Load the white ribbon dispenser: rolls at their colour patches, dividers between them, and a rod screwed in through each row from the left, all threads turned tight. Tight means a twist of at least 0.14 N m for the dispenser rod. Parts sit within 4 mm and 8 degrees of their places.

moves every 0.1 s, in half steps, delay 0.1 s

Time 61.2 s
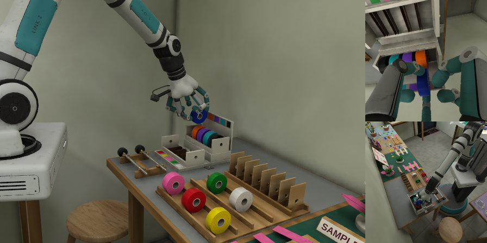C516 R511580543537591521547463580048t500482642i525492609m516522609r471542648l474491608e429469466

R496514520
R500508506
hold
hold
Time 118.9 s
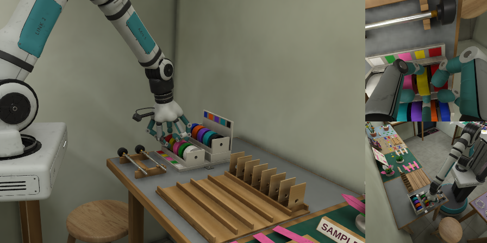C516 R494602531518598511552481583048t500481644i525492609m516522609r471542648l474491608e432471469

hold
R498498498
Rt500496500r497504500
Rt500495500r496503500
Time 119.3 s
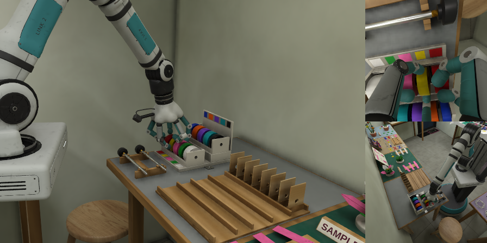C516 R494602531518598511553481583048t500481644i525492609m516522609r471542648l474491608e432471469

Rr496502499
Rt500495500r497502499
Rt500495500r499501499
Rt500495500
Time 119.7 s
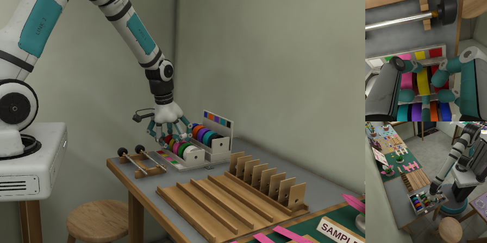C516 R494602531518598511553481583055t500475644i525492609m516522609r467544647l474491608e432471469

Rt500495500
Rt500498499
Rt500499500
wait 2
R496488496t500498501
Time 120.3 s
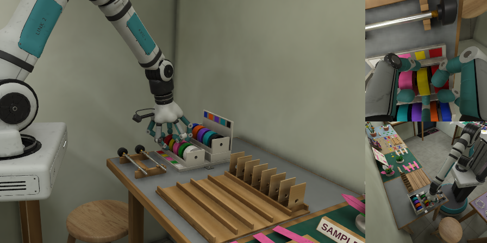C516 R494602531518598511553481583059t500470643i525492609m516522609r467545647l474491608e432471469

R496474494t500498501
R498454486
R507440474
R521430454
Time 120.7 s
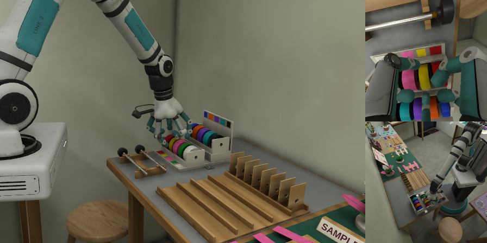C516 R494597530518598511553481583060t500469644i525492609m516522609r467545647l474491608e429469466

R537430437
R546432425500498500500
R546436423500494500500
R548450417498488498500
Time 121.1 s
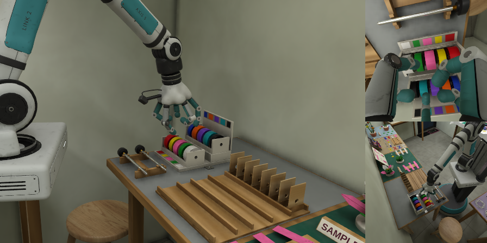C516 R501582518518598511553481583060t500468644i525492609m516522609r467545647l474491608e425465456

R550464413496482494500
R546478417496478494500
R540486427496478494500
R527492449498484496500
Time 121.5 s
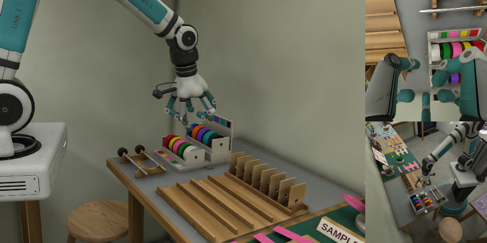C516 R511575502519597512543481588060t500468644i525492609m516522609r467545647l474491608e423463449

R517494468498492498500
R506496484498496498500
hold
hold
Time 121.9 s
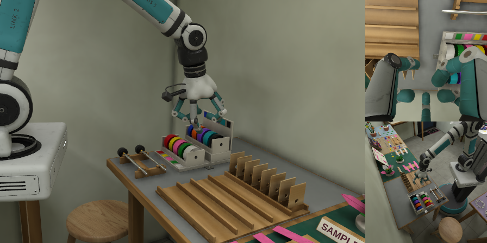C516 R517573493520597513533481592060t500468644i525492609m516522609r467545647l474491608e423463447

hold
Rt500497502i502499505m501501504r499501501l498499505
Rt500483506i516495524m506508521r494508502l484495524
Rt500463506i550484535m520527536r490514502l453485536
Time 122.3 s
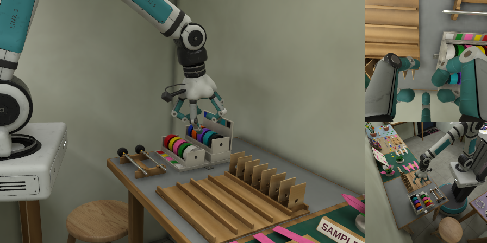C516 R517573493520597513533481592061t500468645i525492609m516522609r467545647l474491609e423463447

Rt500453502i572476523m530540534r484523500l423476520
Rt500459497i568478502m531543518r485521498l434479504
Ri545485486l458487489
Rt500487496i521493487m510513498l484495490
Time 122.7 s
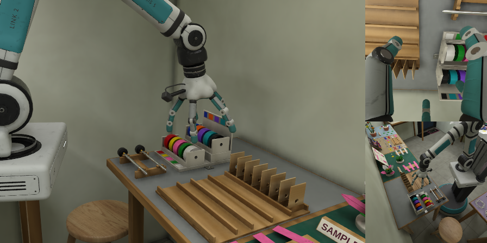C516 R517573493520597512533481592149t500417649i598468640m547565648r450569648l401468639e423463447

Rt500495498i509497492m503504499l490497492
hold
hold
R506500490500496500500t500509500m498497500r502497500
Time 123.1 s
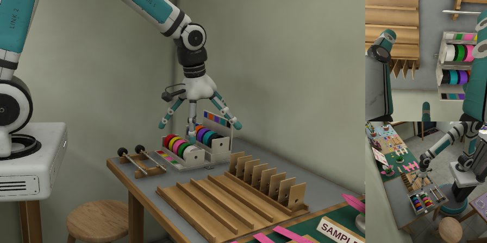C516 R517573493520597512533481592158t500409646i612464630m553573647r448572647l388464630e423463447

R514500482500492498500t500513500m496494500r504494500
R523500477500490498500t500513500m494492500r506492500
R525500475500488498500t500509500m494491500r506492500
R527500475498488498500t500506500m494491499r506491499
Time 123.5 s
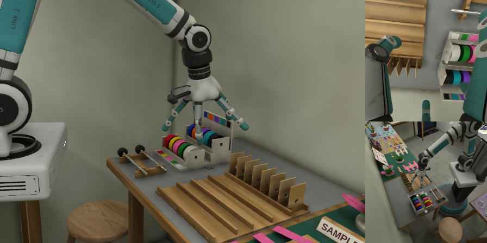C516 R521574489520597514527481594143t500423646i612464629m548566647r453565647l387464629e425464447

R527500473498488496500t500505500m494491500r506491500
R527500473498488496500t500504500m494492500r506491500
R527500473498488496500t500505500m494492500r507491500
R527500473498486496500t500506500m493491500r507491500
